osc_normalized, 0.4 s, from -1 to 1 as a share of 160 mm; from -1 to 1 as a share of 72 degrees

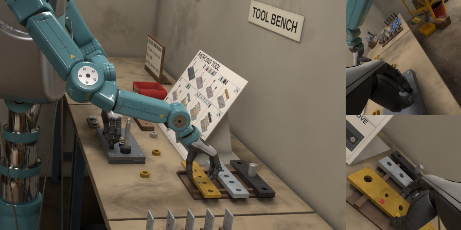R 595 -311 855, -1 0 -100, 98 21 -1, 44, tips 15 18 124, 23 77 125, 6 77 125. L 309 -114 877, 1 -1 -100, -47 89 -1, 17, tips 15 -31 124, 23 -62 125, 6 -64 127. Base. Camera 325 -1789 1520, 10 95 -31, 99 -7 12

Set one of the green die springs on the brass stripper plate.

[-0.113, 0.119, 0.206, 0.000, 0.000, 0.000, 0.39, 0.000, 0.000, 0.000, 0.000, 0.000, 0.000, 0.000, 0.000, 0.000, -0.042, 0.114, 0.259, 0.000, 0.001, 0.027, 0.08, -0.003, 0.075, 0.000, 0.007, -0.091, 0.006, -0.003, -0.022, -0.026, 0.000, 0.000, 0.000]
